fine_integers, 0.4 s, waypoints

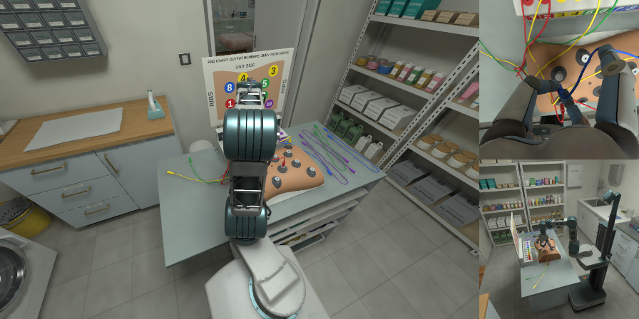R 516 -121 1060, 3 -5 -100, -77 -64 1, 5, tips 0 -12 156, 97 0 155, 0 12 157, -101 0 154. Base. Camera 16 133 1570, 65 -27 -71, -38 -93 0
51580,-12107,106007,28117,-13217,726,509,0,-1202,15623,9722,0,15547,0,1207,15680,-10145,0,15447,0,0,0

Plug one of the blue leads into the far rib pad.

51502,-12164,104390,27946,-13087,1500,0,0,398,14723,9721,0,15647,0,-1292,14080,-10138,0,15452,0,0,0
